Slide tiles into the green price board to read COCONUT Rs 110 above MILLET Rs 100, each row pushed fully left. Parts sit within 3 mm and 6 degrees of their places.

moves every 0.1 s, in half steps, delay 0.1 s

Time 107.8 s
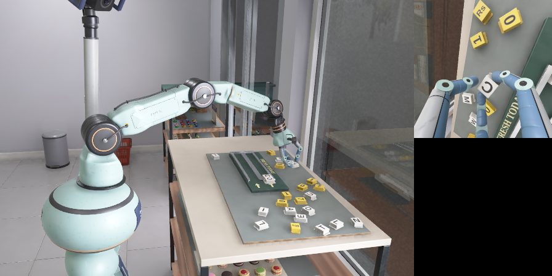C518 R590641614537592492412538527033t500482645i526512647m475510647e492559581

R442502424490588507500
R442508424485588500500
R441514424482586495500
R447518431480580490500
R457516442481566487500
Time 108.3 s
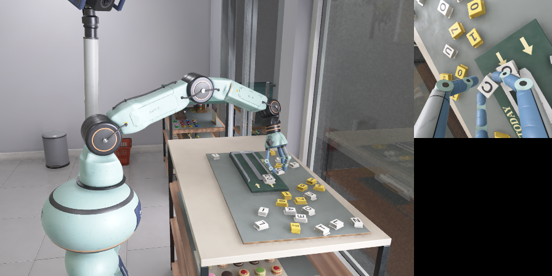C518 R575642592517590460457543579033t500482645i526512647m475510647e491556580

R468514458484548488500
R482508476490526495500
R491504490495512497500
hold
hold
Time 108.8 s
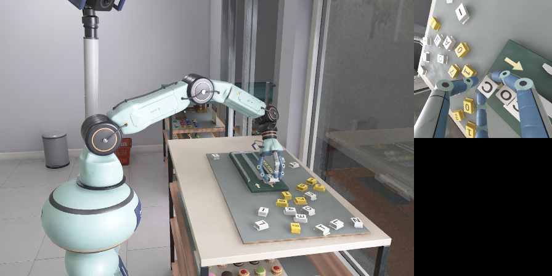C518 R568645584509585448487553584033t500482645i526512647m475510647e492557580

hold
hold
R500506500
R500512500
R500520500
R499524503
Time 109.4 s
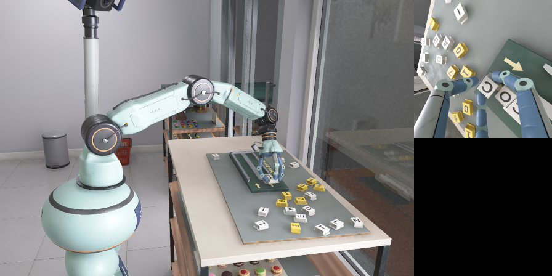C518 R568647584509585447486553584033t500482645i526512647m475510647e492559581

R498518507
R498510515
R495506525
R494504533t500499500
R496502533t500496501i493500498m506500498
